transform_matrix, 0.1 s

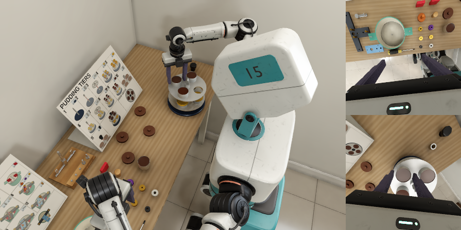R 449 -343 147, 0 0 -100, -78 -63 0, 65. L 346 379 261, 0 0 -100, 0 -100 0, 128. Base. Camera 110 541 1123, 22 -55 -80, -92 -38 1
right matrix: 0.632 -0.775 -0.003 0.449 -0.775 -0.632 -0.002 -0.343 0.000 0.004 -1.000 0.147; gripper: 0.065
left matrix: 1.000 0.000 0.000 0.346 0.000 -1.000 0.000 0.379 0.000 0.000 -1.000 0.261; gripper: 0.128
base: 0.000 0.000 0.000

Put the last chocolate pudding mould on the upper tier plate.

right matrix: 0.631 -0.776 -0.002 0.453 -0.776 -0.631 -0.002 -0.327 0.000 0.003 -1.000 0.175
